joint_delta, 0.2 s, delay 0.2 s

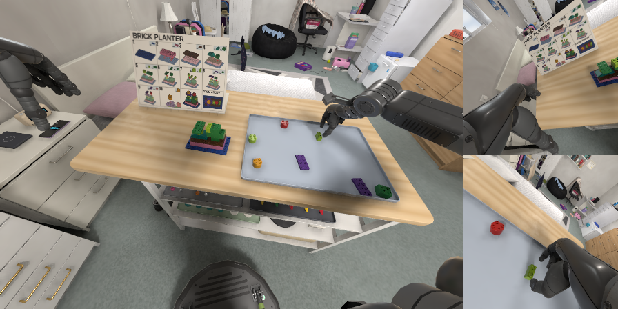R joints 122 76 -115 97 67 -59 49, 548 -479 54, 0 0 -100, 93 -36 0, 25, tips 15 19 124, 15 74 125, 7 43 74, -10 40 66, -21 39 59. L joints 98 50 -43 109 71 -111 46, 497 259 262, 0 0 -100, -100 0 0, 96, tips 15 12 123, 21 -106 124, 4 -106 125, -13 -107 122, -28 -104 102. Torso joints 173. Base. Head -11 40. Camera 164 -18 448, 62 -15 -77, -20 -98 3

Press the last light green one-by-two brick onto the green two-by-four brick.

R497499499503496501503499t500499500i500500500m500500500r500500500l500500500 B500500500 E501500
